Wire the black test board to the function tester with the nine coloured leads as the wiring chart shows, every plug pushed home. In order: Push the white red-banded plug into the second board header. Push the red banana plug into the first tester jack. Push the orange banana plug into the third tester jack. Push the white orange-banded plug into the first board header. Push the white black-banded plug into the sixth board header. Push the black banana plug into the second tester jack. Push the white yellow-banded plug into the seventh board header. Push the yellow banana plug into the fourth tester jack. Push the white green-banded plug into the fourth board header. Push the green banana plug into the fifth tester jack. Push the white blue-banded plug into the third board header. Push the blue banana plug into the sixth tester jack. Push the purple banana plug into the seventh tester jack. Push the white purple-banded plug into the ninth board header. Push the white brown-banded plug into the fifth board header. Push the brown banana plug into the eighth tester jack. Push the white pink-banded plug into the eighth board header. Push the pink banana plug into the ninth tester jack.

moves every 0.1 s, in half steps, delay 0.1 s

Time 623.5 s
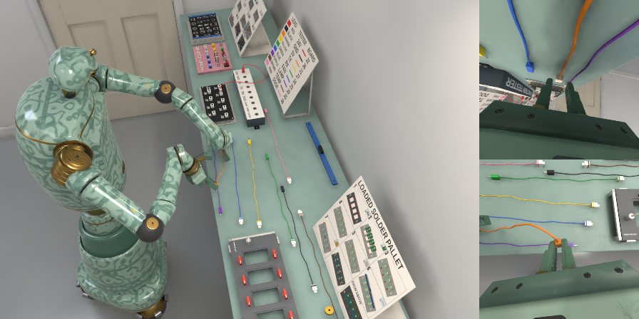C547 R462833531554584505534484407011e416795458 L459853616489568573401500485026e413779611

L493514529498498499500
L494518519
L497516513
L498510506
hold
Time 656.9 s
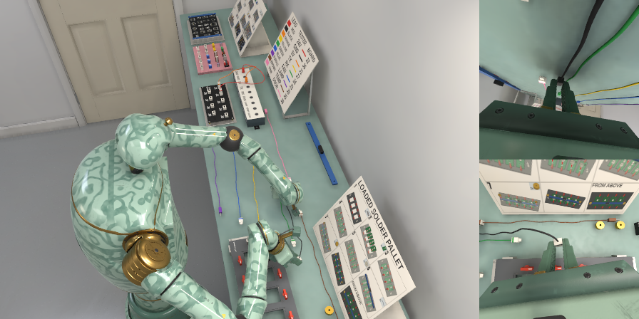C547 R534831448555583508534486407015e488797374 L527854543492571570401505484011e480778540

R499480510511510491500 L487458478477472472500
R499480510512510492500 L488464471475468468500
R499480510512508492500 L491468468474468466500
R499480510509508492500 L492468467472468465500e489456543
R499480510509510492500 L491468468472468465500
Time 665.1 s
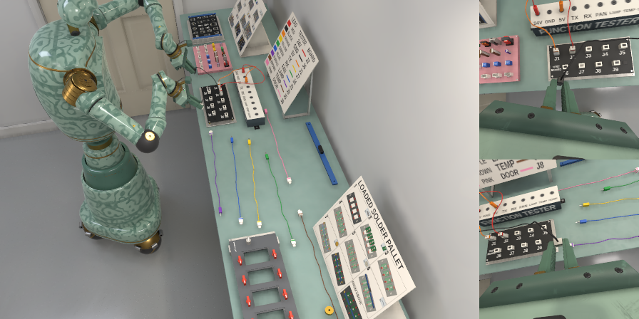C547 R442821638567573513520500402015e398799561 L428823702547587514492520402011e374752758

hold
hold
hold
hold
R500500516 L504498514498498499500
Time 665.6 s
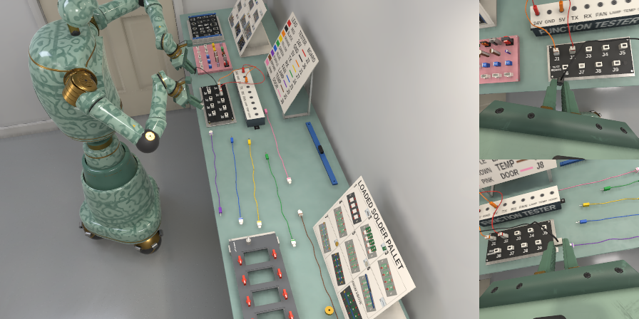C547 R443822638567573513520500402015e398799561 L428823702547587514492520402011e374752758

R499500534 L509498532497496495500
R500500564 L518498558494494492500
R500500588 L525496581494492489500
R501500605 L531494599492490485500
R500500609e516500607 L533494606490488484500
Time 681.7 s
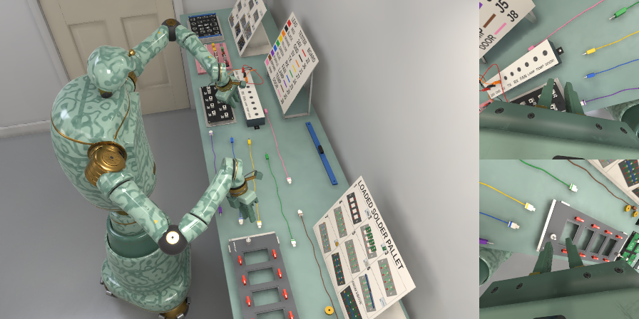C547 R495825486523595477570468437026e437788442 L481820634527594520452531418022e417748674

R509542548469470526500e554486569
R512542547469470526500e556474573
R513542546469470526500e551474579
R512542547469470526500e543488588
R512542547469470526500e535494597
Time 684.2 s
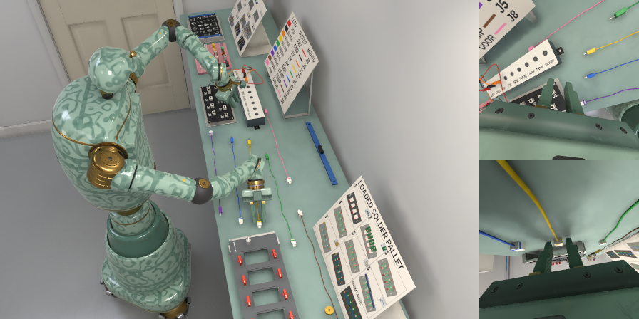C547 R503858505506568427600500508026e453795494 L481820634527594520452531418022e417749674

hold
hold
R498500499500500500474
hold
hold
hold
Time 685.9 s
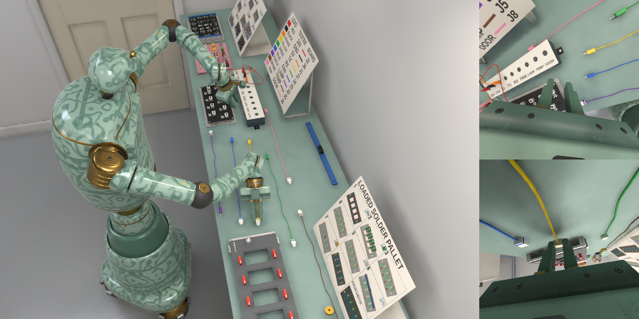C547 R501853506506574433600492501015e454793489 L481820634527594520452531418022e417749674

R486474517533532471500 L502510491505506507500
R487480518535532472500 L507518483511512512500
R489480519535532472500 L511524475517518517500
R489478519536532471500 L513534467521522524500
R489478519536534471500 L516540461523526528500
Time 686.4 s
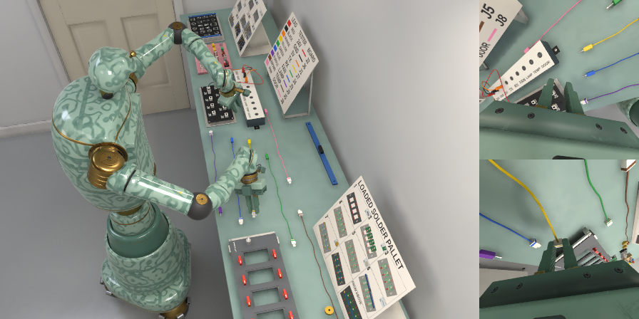C547 R498847510512588455591472469015e454790474 L483824630519595526441533426022e424749669

R489478519536532471500 L518544458526530531500
R489478519535532472500 L518544458528530532500
R490478521536532471500 L520544459529530531500
R491478519535532472500 L520542459527530529500
R490476518535530469500 L521542457526530531500
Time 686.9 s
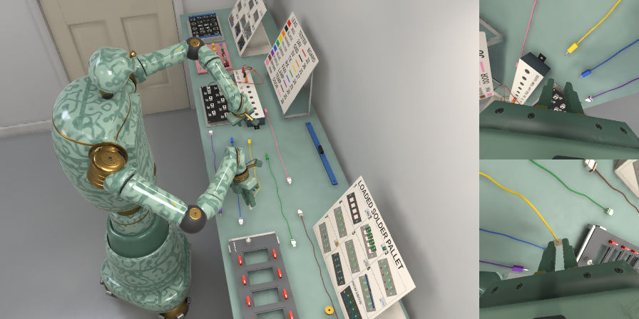C547 R495841515527594480567467434015e450790462 L488836619503589546416527453022e442754647

R491474516535530469500 L523542459526530531500
R491474516533530471500 L519546463527530529500
R493476517532530472500 L516546469527530529500
R492480515528526477500 L513542476523526525500
R494482510523520480500 L509536484520522520500
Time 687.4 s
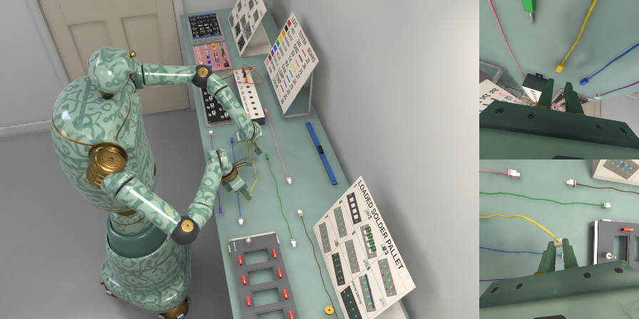C547 R493835520547588497538477410015e444793453 L493848609494575566402508482022e450768620

R496486507515512486500 L505528491515516513500
R497492503509506492500 L504516495509510508500
R499498502 L503506500
L500502500502502501500
R499498502
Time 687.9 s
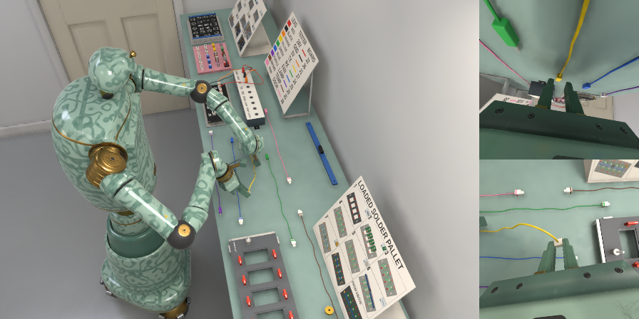C547 R493833521554584502529484406015e442795451 L494853607494568573400500492022e449778608

hold
L500500503
L499504513
L499510523498502499500
L498514527
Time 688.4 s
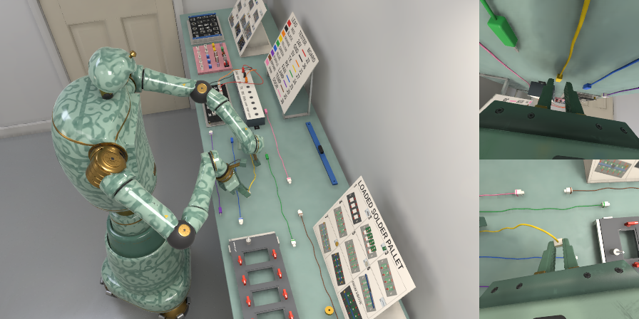C547 R493832521554584502529484406015e442795451 L494854609494568573400500492022e449779608

L497514524
R500500500500502500500 L497516519
L498514511501500498500
L499508507
R498498499
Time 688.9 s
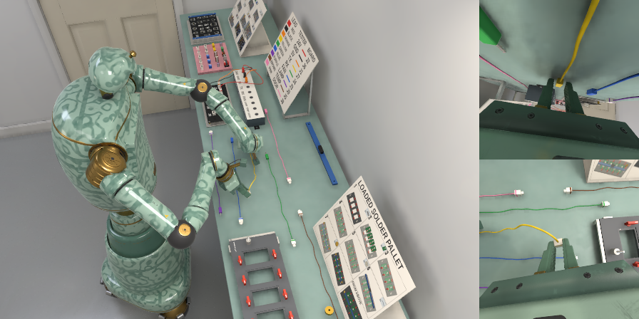C547 R493833521554584501528484405015e442795451 L494858614495568573400501493022e448780612

L499500502
L498500499500500500478
hold
hold
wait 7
R499494504503502497500 L498490496495496496500
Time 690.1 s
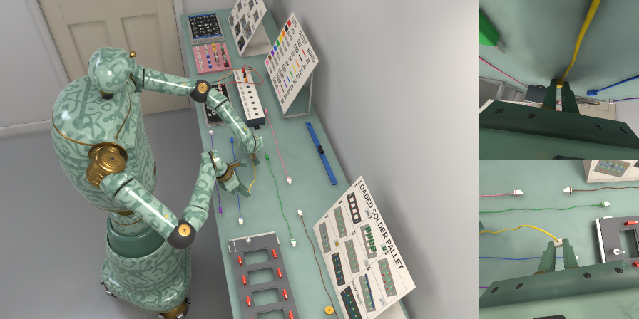C547 R493832521554584501528484405015e442795451 L494858614496568573400501493011e448781612

R499486507505504494500 L495480493492492491500
R499482510509508492500 L491466489486486485500
R499480510509510492500 L488458487482480479500
R499480510509510492500 L487458481476474473500
R499480510511508491500 L487462475473470471500
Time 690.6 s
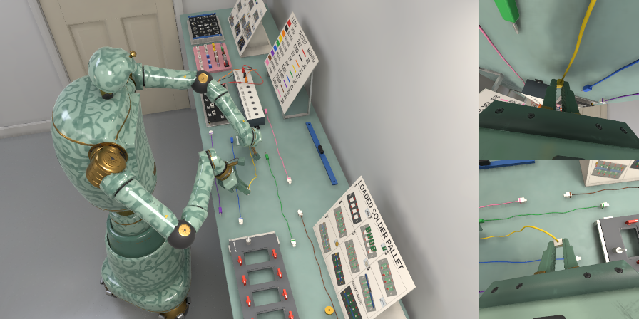C547 R493829523558581503522488403015e442795452 L492852612497575566402510484011e450773619

R499480510511508491500 L490464472471468469500
R501480508511508491500 L490466472470468468500e492450549
R499480510511508491500 L490468472471470467500
R499480510511510491500 L490466472471468467500
R501482508508508491500 L491464474470468468500
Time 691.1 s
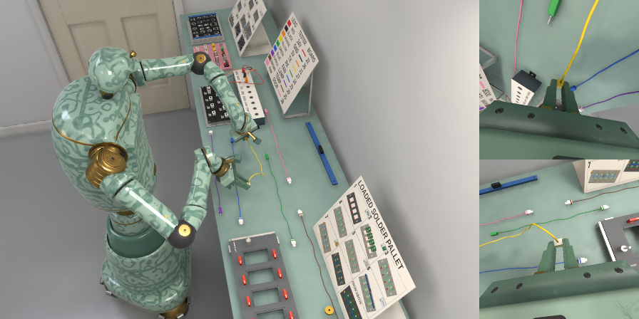C547 R493824525565576506514496401015e442796452 L490843605505589546416529454011e448760632

R499486507505506494500 L493464475470468468500
L493464475471470467500
L492462472471470467500
L492462472470470468500
R500498500 L494462473470470468500
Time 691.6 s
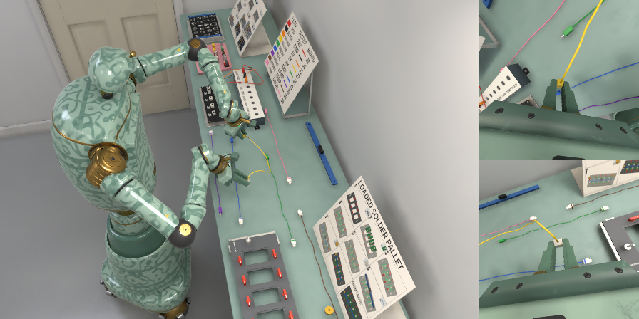C547 R493822527568573506509499400015e442797453 L488834599523594525444534425011e444752644

L494464476472470468500
L494464479474470469500
L495468482477476475500
L496476486482482479500
L498484490488488487500
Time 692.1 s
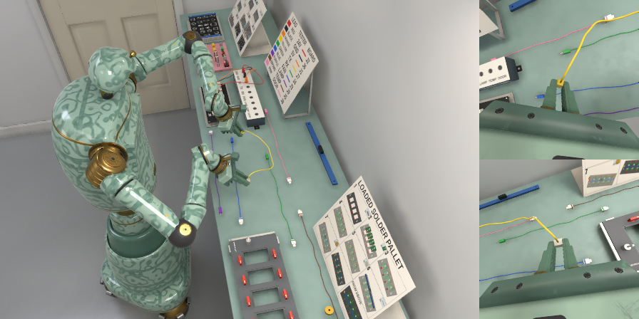C547 R493821527568573506509499400015e442797454 L486825593543590512474525407011e439749651

L498490493492492493500
L498494496497496497500
hold
hold
hold
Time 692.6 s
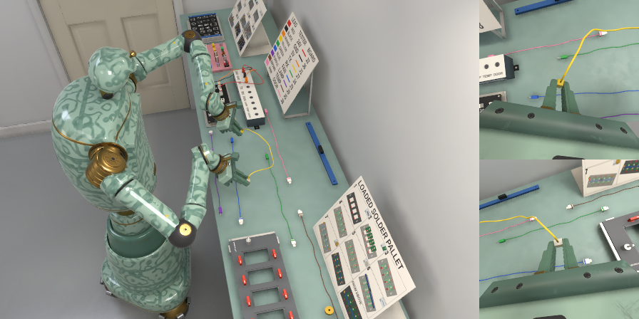C547 R493821527568573506509499400015e442797454 L486822591548587509482520404011e439748652

hold
B500501500
B498505501
B496511502
B494518503
B491524503
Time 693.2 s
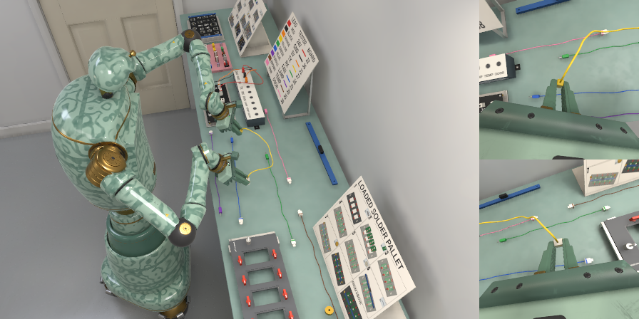C547 R492822529568573506510500400015e441797456 L485822593548587510482521404011e438748654

B489529504
B488534505
B486538506
L500500503 B484543507
B483546507
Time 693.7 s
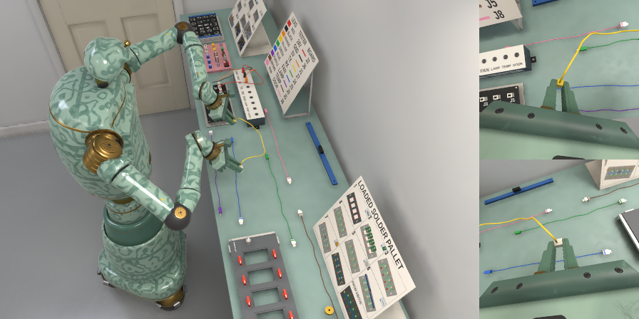C547 R485822546568573507511500401015e435797472 L477822611548587510484520403011e429748670

B482550507
B481552508
B481553508
B480553508
B481552508
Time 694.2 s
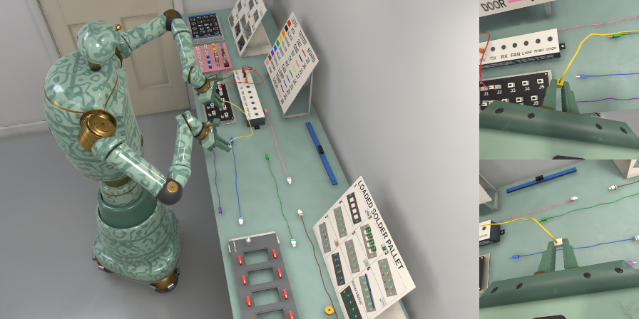C547 R474822575568573509514499401015e426797499 L464823639548587512486520403011e413748697

B481551508
B482549508
B483547507
B484543507
B485540506
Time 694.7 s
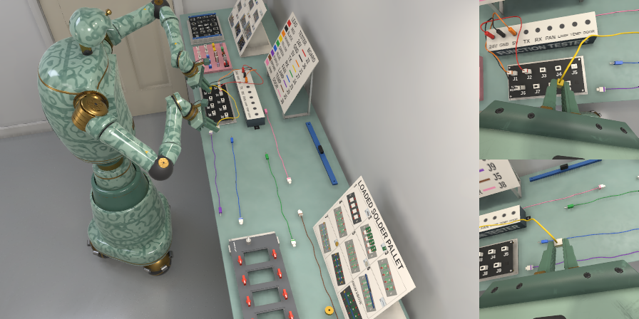C547 R461821603567573511517499401015e415797526 L449822667547587513489520403011e397748724

R500500497 B487535505
B489530504
B491525504
B494519503
B496512502
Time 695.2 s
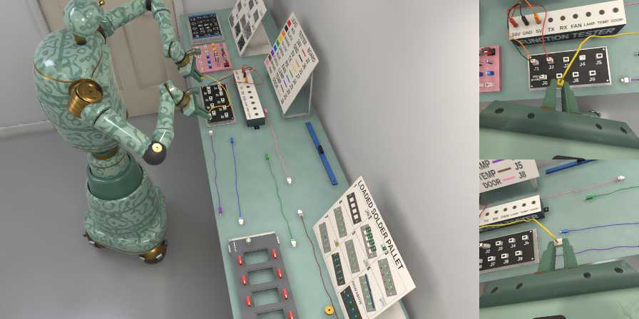C547 R452821621567573512519499402015e407797544 L438822686547587514491520402011e386748741

B498506501
hold
hold
hold
hold
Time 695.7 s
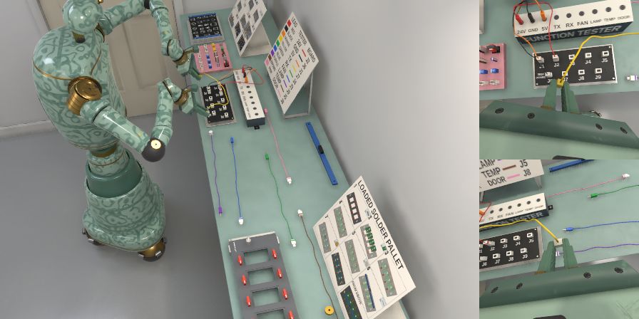C547 R450822625567573513519499402015e406797547 L437822689547587514491520402011e384748744

R497500516 L501498514498498499500
R497500534 L506498529497496495500
R497500564 L512498556494494492500
R496500587 L517498581494490489500
R493500605 L521496598491488486500
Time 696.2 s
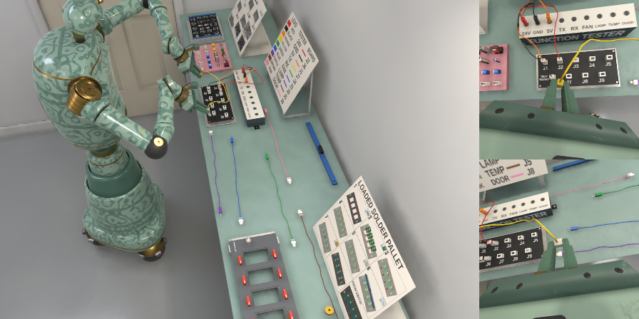C547 R450822632567573513519499402015e408799554 L438822695549586513494518402011e380750749

R492500613e516506610 L523496605490488484500
R492500613e511496608 L524494606490488484500
R492500613e504492607 L524494609490486484500
R492502613503500500500e497490606 L523494610490486484500
R492502613e490484606 L523494608490486484500
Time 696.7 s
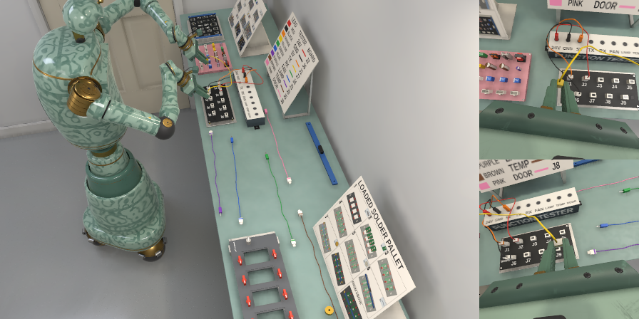C547 R448822660567573512519499402015e411800583 L445821721559580512507509401011e363755763

R492510613e486480602 L519496597492488485500
R494522604e481480595 L517496581492490488500
R494554577e476494567 L512496556495494490500
R496580550e477506541 L508496533497496495500
R497582524 L502496513
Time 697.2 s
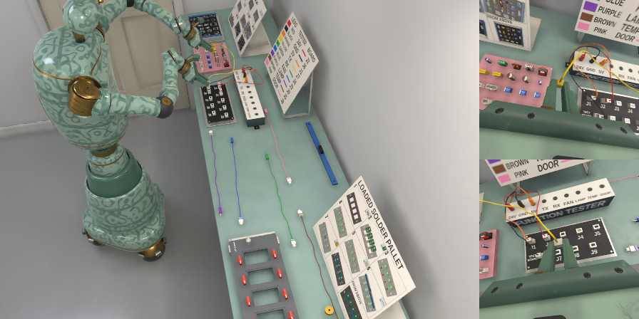C547 R446828687567573512518499402015e407796608 L450821744567574512518500402011e351758769

R498570511
R499552504
R500536500
R500518497
R500506497
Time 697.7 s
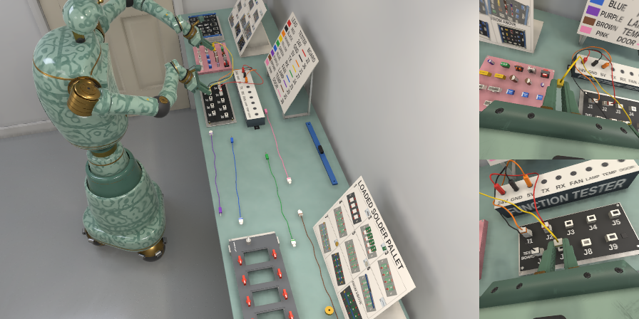C547 R446845691567573513518500402015e403799611 L451820746567573512519500402011e351758769

L500500500
hold
R498500499
R497502497
R497506497 L498498499
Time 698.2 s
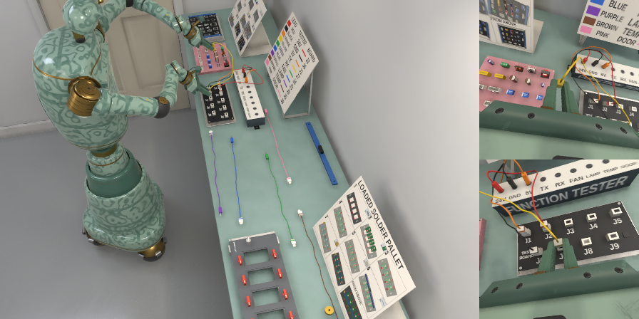C547 R446846690567573513518500402015e403800611 L451820746567573512518500402011e351758769

R497508497
R497510500
R500510500
R500508500
R498510499
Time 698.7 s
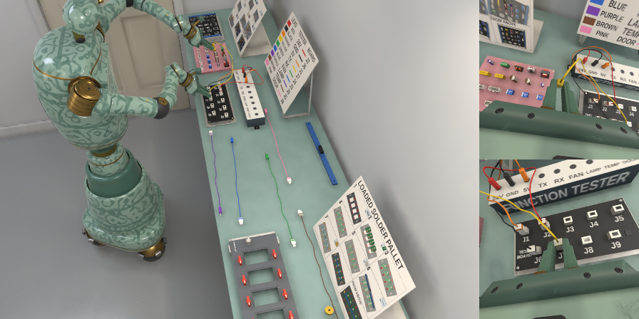C547 R446848690567573513518500402015e402800611 L451820746567573512518500402011e351758769

R498512499
R498516499
R498518499
R500520497
R500522497
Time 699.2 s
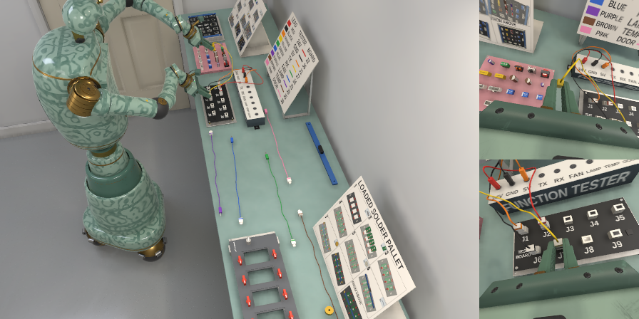C547 R446849690568572513518500402015e401801611 L451820746567573512518500402011e351758769

R498516499
hold
hold
R498506499
R500498497499500504511e506492500
hold
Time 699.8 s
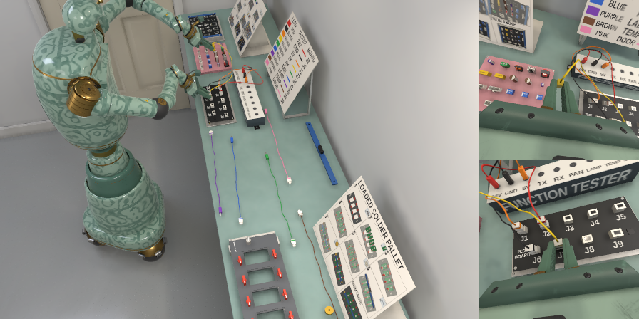C547 R446850690568572513518500402015e401801611 L451820746567573512518500402011e351758769

R498496499
hold
R498494499
R491484498
R481466497
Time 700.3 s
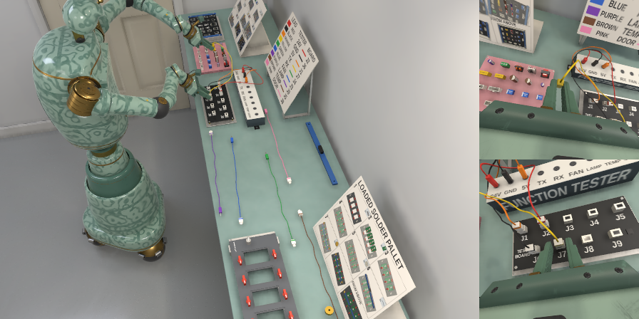C547 R446849690567573513519500402026e402800611 L451820746567573512518500402011e351758769

R474442496
R476424495e511492494
R482408490499500502500e515484495
R487400478496498502500e515484492
R495416448492494506500e519494466
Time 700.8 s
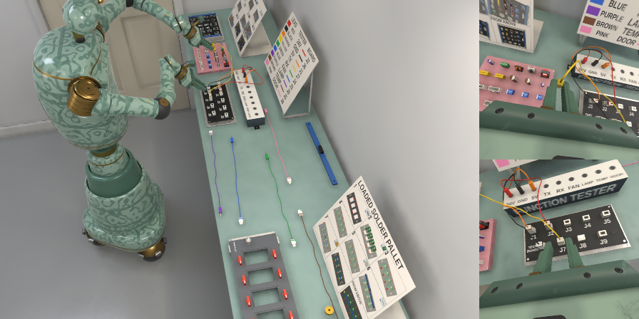C547 R440834689567573513519500402026e404799609 L451820746567573512518500402011e351758769

R504446416486490509500e523504440 L500500497
R514474393482488511500e524510420 L508500488
R518490385481488513500e521510409 L520500477
R516500384481488513500e518506407 L536500459
R516500384481486513500 L552502444
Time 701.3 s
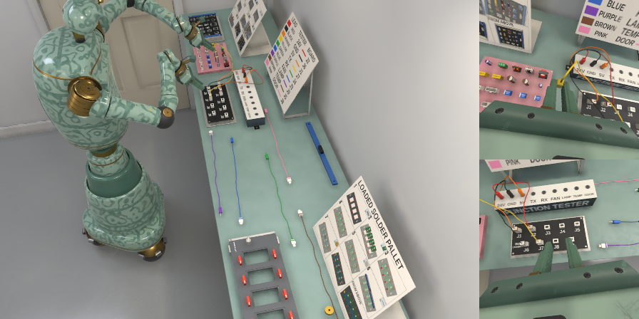C547 R442821668560579511529491405026e410800593 L453820744567573512518499402011e353758768

R518500383481486513500 L562504432
R518500383483486514500 L567502426e580498448
R515498383481486515500 L570502423
R515498383480486514500 L570502423
R516498384481488513500 L568504422
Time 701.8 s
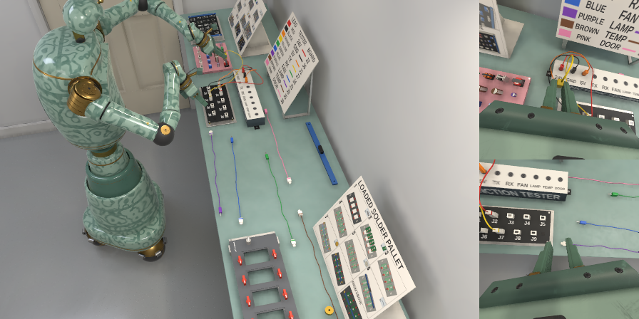C547 R446820638549587505543481412026e412798567 L469822727567573512519500402011e373758757

R518498383481486513500e483482413 L570504423
R516498384483486514500e476484418 L570502423501500498500
R516498381483486514500e475480419 L569508425
R515498383483486514500e472478425 L555528437
R514496384481486513500e470478431 L543554450500500500500
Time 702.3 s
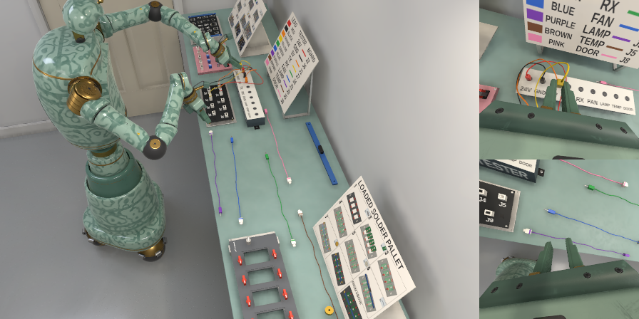C547 R451820608539592497556473422026e407793545 L487823707567573513519500402011e390762736

R514496393482488511500e471480442 L528558471
R512498407485490511500e474484454 L512552486
R508498433488492508500 L503542497
R504496459 L499532502
R503498481496498502500 L500516503
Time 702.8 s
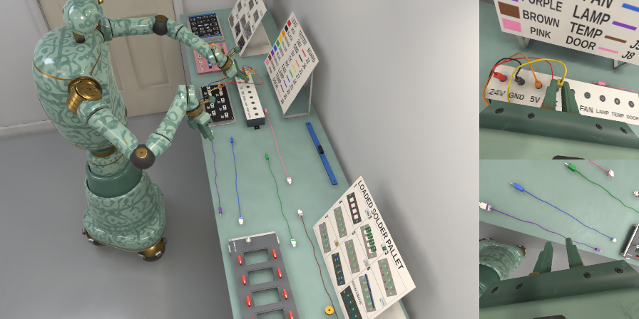C547 R454820583531594488567469433026e400789531 L494836699567573513519500402011e395771723

hold
hold
hold
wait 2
R499498502 L499498502
hold
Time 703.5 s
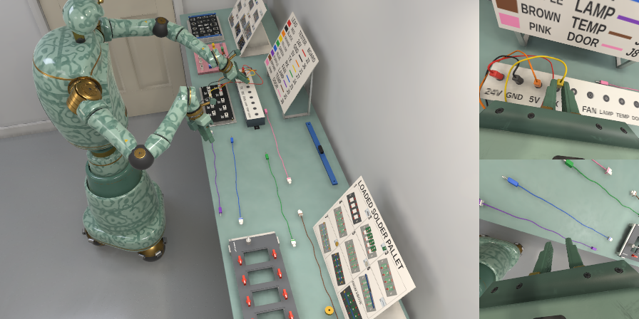C547 R455820581531594487568469434026e399788530 L494839699567573513519500402011e395772722

hold
hold
L497502500
L494506500
L494510500
L497510500
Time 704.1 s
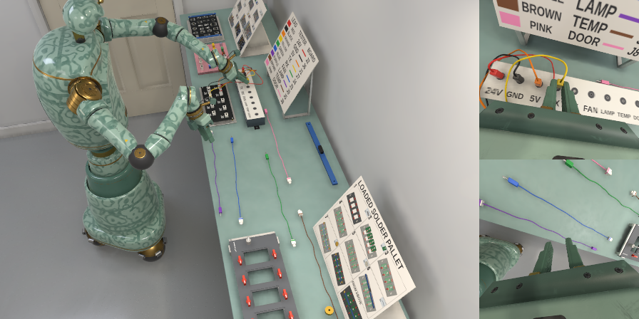C547 R455819581531594487568469434026e400788530 L493839699567573513519500402011e395773723

R497500500 L500510500
L500510500
L500510500
L499512502
L499514502
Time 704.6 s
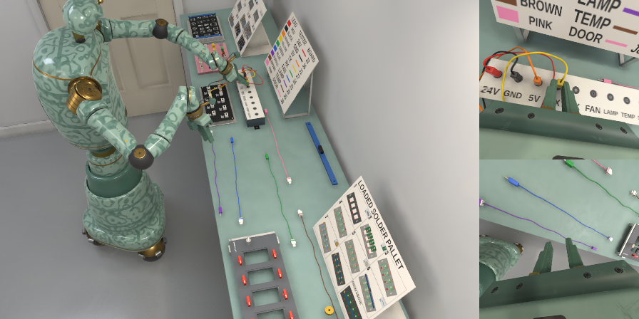C547 R455819581531594487568469434026e400788530 L493842699567573513519500402011e395774722

L499516502
L499516502502500501500
L499516502
L500520503
L500524503
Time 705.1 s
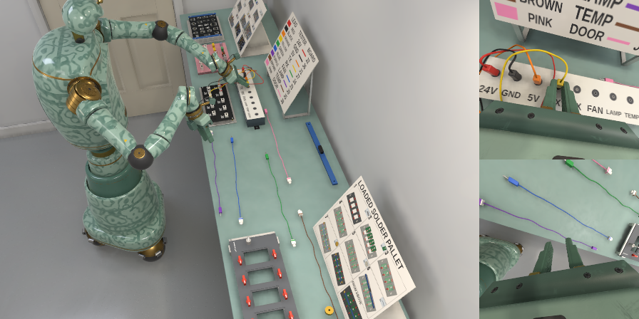C547 R454819581531594487568469434026e399788530 L493844699568572513519500402011e395776721

L500524503
hold
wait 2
L499508502
L499502502500500503511e501492498
L499500502
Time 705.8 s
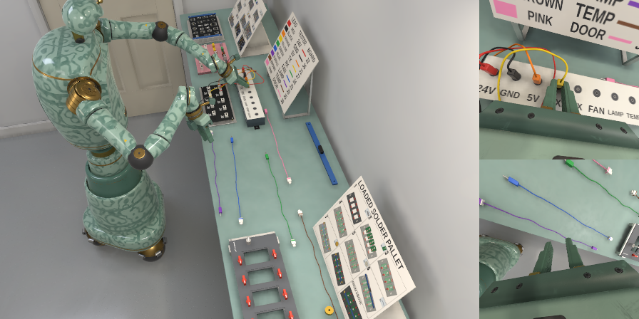C547 R454820581531594487568469434026e399788530 L493845699568572513519500402011e395777721

hold
hold
L497494500
L489482498
L480464496
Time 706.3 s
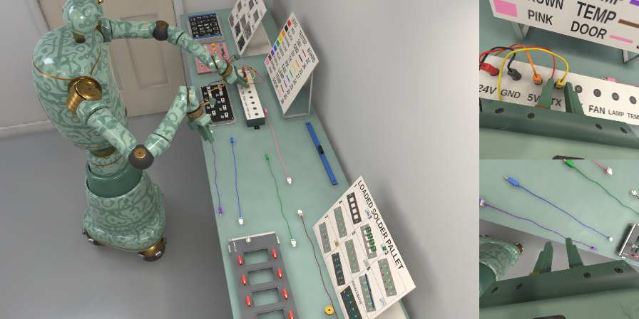C547 R455820581531594487568469434026e399788530 L493845699567573513519500402022e395776721

L474440496
L471422496
L462410504502504504500e485434551
L447412515505508510500e478428555
L424440532513514519500e466440563
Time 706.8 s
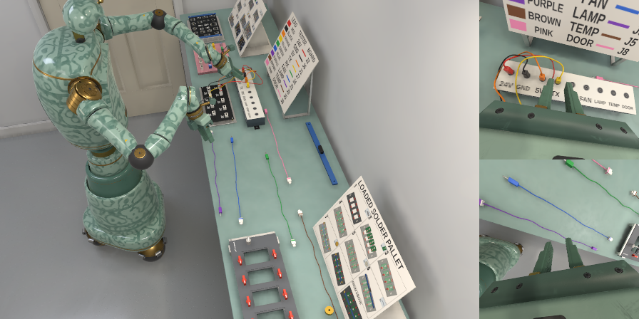C547 R455820581531594487568469434026e399788530 L486829699567573513518501402022e392765731

L405474547516520527500e458456567
L395494557518524531500e448460569
L392498560519526533500
L393498558521526531500
L393498558521526531500
